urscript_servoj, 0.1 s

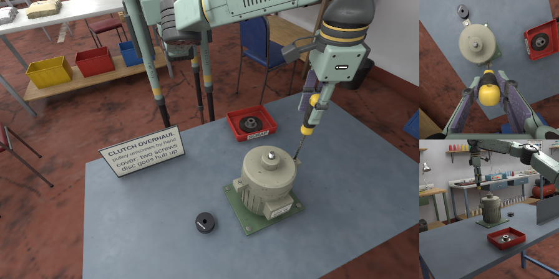R joints 12 121 -94 50 -64 106 156, 815 170 332, 1 0 -100, -91 41 -1, 31. Torso joints 616. Base. Camera 1074 -124 628, -66 16 -74, 32 95 -8
servoj([0.2080, 2.1113, -1.6353, 0.8729, -1.1085, 1.8570, 2.7145])
rq_move(189)
set_torso([0.616])
set_base([0.000, 0.000, 0.0000])

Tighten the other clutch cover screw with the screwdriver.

servoj([0.1986, 2.1123, -1.6298, 0.8527, -1.1148, 1.8736, 2.6298])
rq_move(209)
set_base([0.000, 0.000, 0.0001])
